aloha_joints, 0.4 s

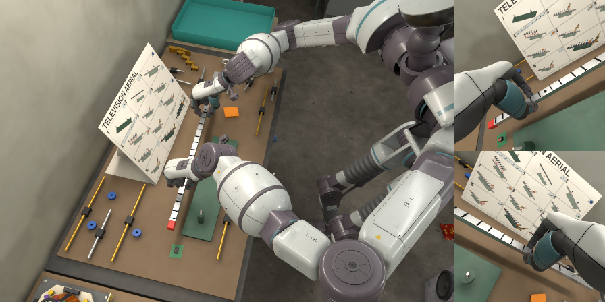R joints 56 48 -40 125 25 -96 66, 647 -235 105, 0 0 -100, 95 -31 0, 1, tips 22 44 151, 24 75 154, 9 56 79. L joints 110 42 -102 107 50 -54 61, 748 74 105, 0 0 -100, -95 33 0, 2, tips 28 -42 152, 28 -74 154, 9 -56 78. Torso joints 467. Base. Camera 730 687 1119, -11 -58 -80, -99 13 5
[1.920, 0.740, -1.784, 1.870, 0.866, -0.948, 1.067, 0.02, 0.028, -0.042, 0.152, 0.028, -0.074, 0.154, 0.009, -0.056, 0.078, 0.978, 0.834, -0.693, 2.188, 0.431, -1.676, 1.149, 0.01, 0.022, 0.044, 0.151, 0.024, 0.075, 0.154, 0.009, 0.056, 0.079, 0.467, 0.000, 0.000, 0.000]

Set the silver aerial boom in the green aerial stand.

[1.972, 0.924, -1.793, 1.982, 0.933, -0.920, 0.961, 0.00, 0.034, -0.073, 0.139, 0.029, -0.045, 0.141, 0.009, -0.056, 0.079, 1.054, 0.682, -0.774, 2.272, 0.367, -1.907, 1.230, 0.00, 0.026, 0.070, 0.141, 0.030, 0.045, 0.141, 0.009, 0.056, 0.079, 0.468, 0.000, 0.000, 0.000]
